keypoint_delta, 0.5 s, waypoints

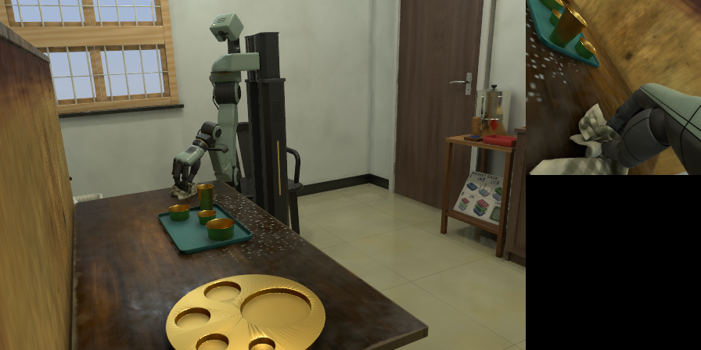R -335 433 1543, -29 95 -11, -45 -24 -86, 3, tips 18 41 149, 30 62 151, 8 65 149, -13 49 71. Base. Camera 1185, -1 25 97, 100 5 0

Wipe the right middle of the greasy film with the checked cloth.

R549470496507498470511497479t506538484i495480491m498484492r500503496 B500500501
